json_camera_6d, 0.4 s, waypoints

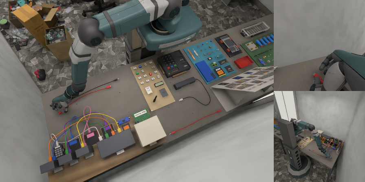R -479 130 872, -19 88 43, -97 -24 7, 12, tips 18 27 106, 17 66 108, 7 43 74. Base. Camera 1690, 3 -38 -93
{"arm": {"position": [-0.479, 0.130, 0.872], "rotation": [-0.164, 0.400, -0.902, -0.968, -0.239, 0.069], "gripper": 0.012, "thumb": [0.018, 0.027, 0.106], "index": [0.017, 0.066, 0.108], "middle": [0.007, 0.043, 0.074]}, "base": [0.000, 0.000, 0.000]}

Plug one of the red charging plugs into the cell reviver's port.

{"arm": {"position": [-0.481, 0.141, 0.888], "rotation": [-0.165, 0.394, -0.904, -0.967, -0.244, 0.070], "gripper": 0.012, "thumb": [0.018, 0.027, 0.106], "index": [0.017, 0.066, 0.108], "middle": [0.007, 0.044, 0.073]}, "base": [0.000, 0.000, 0.000]}
